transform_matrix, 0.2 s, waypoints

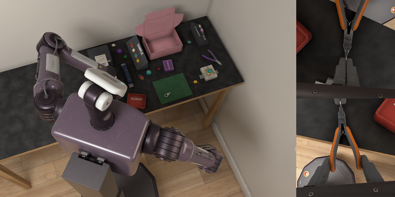R 269 26 9, 28 41 -87, 83 -56 0, 56. L 343 136 20, -1 0 -100, -83 55 0, 1. Base. Camera -263 -248 1521, 43 13 -90, 33 -95 2
right matrix: 0.484 0.830 0.279 0.269 0.719 -0.558 0.414 0.026 0.499 0.000 -0.866 0.009; gripper: 0.056
left matrix: -0.554 -0.832 -0.006 0.343 -0.832 0.554 0.000 0.136 0.003 0.005 -1.000 0.020; gripper: 0.001
base: 0.000 0.000 0.000

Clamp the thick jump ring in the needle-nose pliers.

right matrix: 0.451 0.827 0.335 0.270 0.736 -0.557 0.386 0.026 0.506 0.073 -0.860 0.017; gripper: 0.047
left matrix: -0.554 -0.832 -0.001 0.342 -0.832 0.554 -0.006 0.136 0.006 -0.003 -1.000 0.028; gripper: 0.000
